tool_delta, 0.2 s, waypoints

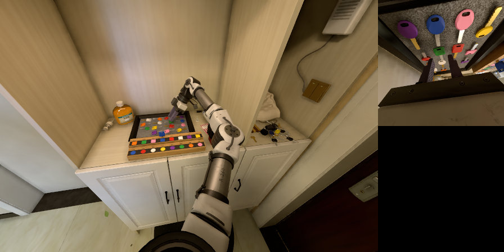R -106 416 616, -56 82 -15, 26 0 -96, 34. Base. Head -12 38. Camera 457, 0 61 79, 100 0 0

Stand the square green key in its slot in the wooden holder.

R507500509 E500500
